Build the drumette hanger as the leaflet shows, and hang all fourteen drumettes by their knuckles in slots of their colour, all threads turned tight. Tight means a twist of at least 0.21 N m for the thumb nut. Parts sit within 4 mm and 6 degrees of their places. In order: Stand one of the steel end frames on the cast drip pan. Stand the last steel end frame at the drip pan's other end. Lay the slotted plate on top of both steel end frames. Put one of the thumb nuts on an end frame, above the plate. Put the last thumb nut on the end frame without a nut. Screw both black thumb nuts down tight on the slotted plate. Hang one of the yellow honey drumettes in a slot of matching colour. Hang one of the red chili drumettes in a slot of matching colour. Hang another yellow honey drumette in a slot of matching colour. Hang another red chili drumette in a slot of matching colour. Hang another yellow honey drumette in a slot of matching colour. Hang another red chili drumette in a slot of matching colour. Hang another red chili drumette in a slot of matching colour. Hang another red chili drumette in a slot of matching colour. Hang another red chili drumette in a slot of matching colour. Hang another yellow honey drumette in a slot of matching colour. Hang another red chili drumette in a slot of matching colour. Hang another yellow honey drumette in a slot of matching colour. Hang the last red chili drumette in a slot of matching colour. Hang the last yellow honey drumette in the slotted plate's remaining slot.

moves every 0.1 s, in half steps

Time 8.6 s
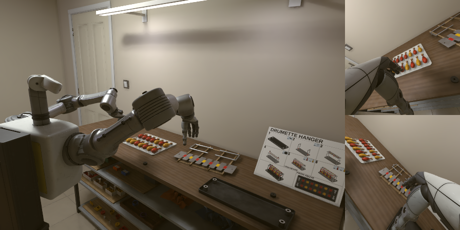C515 R521601516500600500540500592104t509490633i525612635m507613635r489613631e486536408 L423619588500600500460500408104t509510633i525388635m506387635r489387631e332580598

R496498498 L498498498
Rt500498500i500503499m500501500
Rt499491496i500512494m500507496r500503498
Rt498481490i500521487m500513491r500512493
Rt497476486i500525480m500521485r500522486
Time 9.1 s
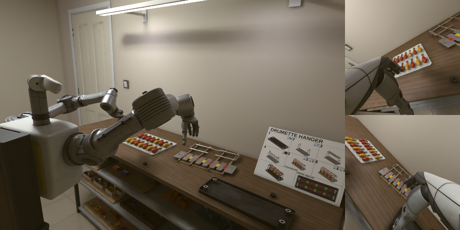C515 R521601516500600500540500592104t507477627i525627628m507622629r489620627e486536408 L423619588500600500460500408104t509510633i525388635m506387635r489387631e332579598

Rt498480486i500519483m500520484r500522483
Ri500511488r500518484
Rt500495495m500509491r500510490
hold
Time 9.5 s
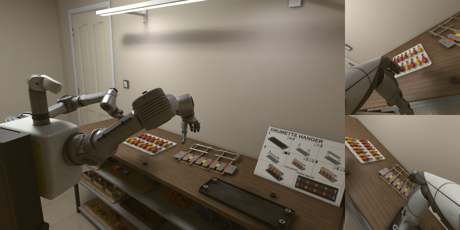C515 R521601516500600500540500592104t506461615i525642612m507640614r488642609e486536408 L423619588500600500460500408104t509510633i525388635m506387635r489387631e332579598

hold
B499498502
B498491508
B496482517
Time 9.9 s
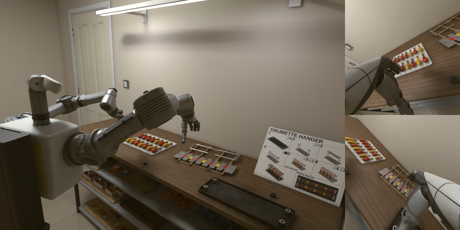C515 R521601517500600500538500592104t506461615i525642612m507642612r488643609e487536408 L422619588500600500462500408104t509510633i525388635m506387635r489387631e332579597

B494473526
B493464534
B492456542
B490449548
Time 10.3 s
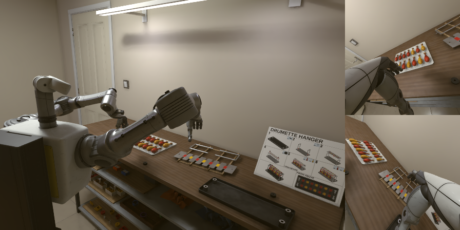C515 R528601525500600500529500596104t506461615i525642612m507642612r488643609e503536413 L422619584500600500471500404104t509510633i525388635m506387635r489387631e332579586

B489444553
B489439558
L498498498 B489436561
R500498500 B488434563
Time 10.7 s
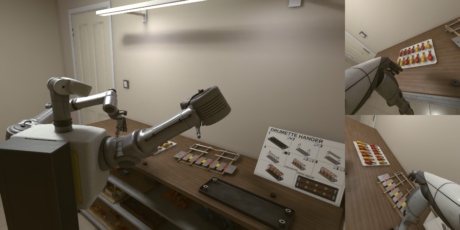C515 R535601536500600500514500599104t506461615i525642612m507642612r488643609e530536423 L422619580500600500486500401104t509510633i525388635m506387635r489387631e332579566

B488433564
B488434563
B488436561
B489440557
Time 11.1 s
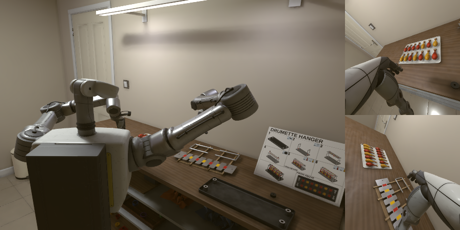C515 R543601554500600500494500600104t506461615i525642612m507642612r488643609e558536440 L423619574500600500506500400104t509510633i525388635m506387635r489387631e337580545

B490444553
B491450548
B491457541
B492465533
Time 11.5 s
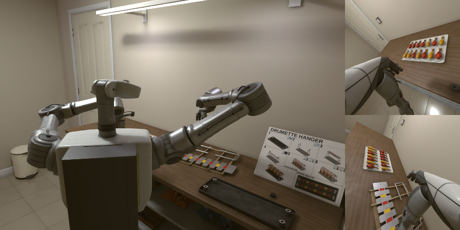C515 R546602567500600500481500598104t506461615i525642612m507642612r488643609e576536457 L425620571500600500519500402104t509510633i525388635m506387635r489387631e343580529

B494473525
B496482517
B498492509
hold
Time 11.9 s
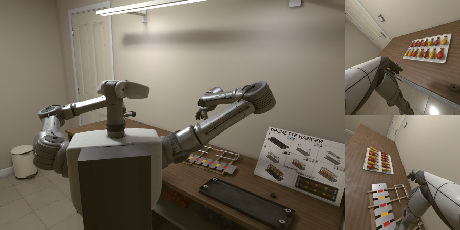C515 R547602571500600500477500597104t506461615i525642612m507642612r488643609e583536464 L425619569500600500523500403104t509510633i525388635m506387635r489387631e346580523

hold
hold
hold
hold
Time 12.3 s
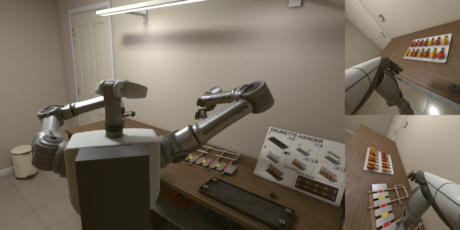C515 R546601570500600500477500597104t506461615i525642612m507642612r488643609e583536463 L424619569500600500523500403104t509510633i525388635m506387635r489387631e346579523

hold
hold
hold
R501494514502502496500t500501501i500497503m500498503r500497503
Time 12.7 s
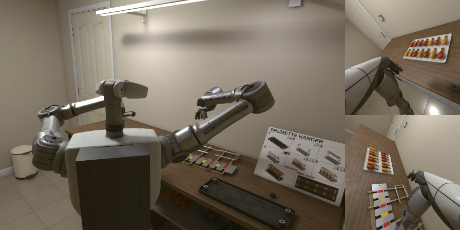C515 R546601571500600500477500597104t506461615i525642612m507642612r488643609e583536463 L425619569500600500523500403104t509510633i525388635m506387635r489387631e346579523

R505494534501506490500t501505503i500493506m500494506r500494506
R507510560503508484500t501508507i500491509m500491509r500491509
R510530581504512480500t501510509i500489509m500489509r500489509
R513546599504516476500t501512508i500489509m500489509r500489509
